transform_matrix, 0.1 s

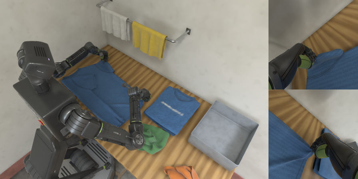R 531 -199 862, 3 1 -100, 100 0 3, 0, tips 11 50 119, 18 56 125, 2 58 126, -13 50 122, -27 52 109. L 619 294 880, -1 0 -100, -100 0 1, 0, tips 14 -48 121, 22 -58 126, 4 -54 124, -12 -50 122, -28 -51 110. Base. Camera -109 -690 1924, 48 43 -76, 66 -75 0
right matrix: -0.003 1.000 0.025 0.531 1.000 0.002 0.009 -0.199 0.009 0.025 -1.000 0.862; gripper: 0.000; thumb: 0.011 0.050 0.119; index: 0.018 0.056 0.125; middle: 0.002 0.058 0.126; ring: -0.013 0.050 0.122; little: -0.027 0.052 0.109
left matrix: 0.003 -1.000 -0.010 0.619 -1.000 -0.003 -0.003 0.294 0.003 0.010 -1.000 0.880; gripper: 0.000; thumb: 0.014 -0.048 0.121; index: 0.022 -0.058 0.126; middle: 0.004 -0.054 0.124; ring: -0.012 -0.050 0.122; little: -0.028 -0.051 0.110
base: 0.000 0.000 0.000

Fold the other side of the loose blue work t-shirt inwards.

right matrix: -0.003 0.999 0.039 0.527 1.000 0.002 0.010 -0.199 0.010 0.039 -0.999 0.867; thumb: 0.019 0.073 0.106; index: 0.020 0.036 0.116; middle: 0.004 0.046 0.120
left matrix: 0.003 -1.000 0.000 0.610 -1.000 -0.003 -0.008 0.294 0.008 0.000 -1.000 0.891; thumb: 0.019 -0.073 0.106; index: 0.020 -0.036 0.116; middle: 0.005 -0.045 0.120
